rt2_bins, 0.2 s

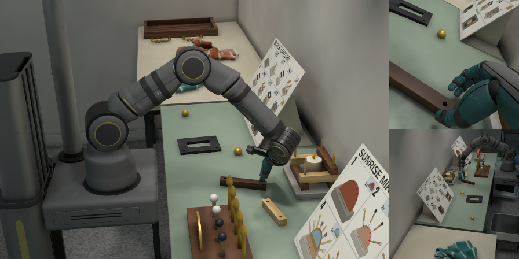R 481 109 35, -29 10 -95, 33 95 0, 35, tips 13 16 104, 18 63 106, 3 63 105. Base. Camera 205 -1264 836, 5 91 -42, 100 -7 -3

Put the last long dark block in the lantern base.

0 128 128 121 128 128 128 144 128 128 128 128 128 128 128 128 128 128 128 128
